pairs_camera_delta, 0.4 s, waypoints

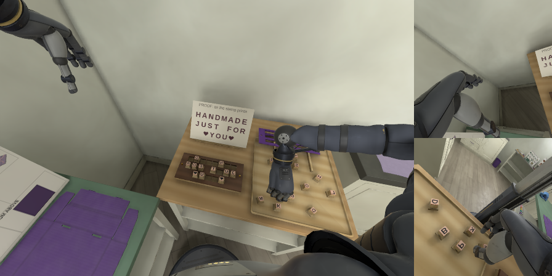R 261 201 590, 0 64 77, -6 77 -64, 17, tips 15 24 124, 15 70 126, 6 43 74, -10 41 65, -21 40 59. L -300 -151 375, 0 64 77, 21 75 -63, 96, tips 15 12 123, 21 -106 124, 4 -106 125, -13 -107 122, -28 -104 102. Base. Camera 665, 0 -64 -77

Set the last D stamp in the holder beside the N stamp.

R: position x=+107 y=+38 z=-16 rotation rx=-0.3 ry=+27.4 rz=+33.2 grip=-1 thumb thumb_x=+0 thumb_y=+1 thumb_z=+0 index index_x=+0 index_y=+0 index_z=+0 middle middle_x=+0 middle_y=+0 middle_z=+0 ring ring_x=+0 ring_y=+0 ring_z=+0 little little_x=+0 little_y=+0 little_z=+0 | L: position x=+0 y=+0 z=+0 rotation rx=+0.0 ry=-0.1 rz=+0.0 | base forward=+0 left=+0 turn_left=+0.0
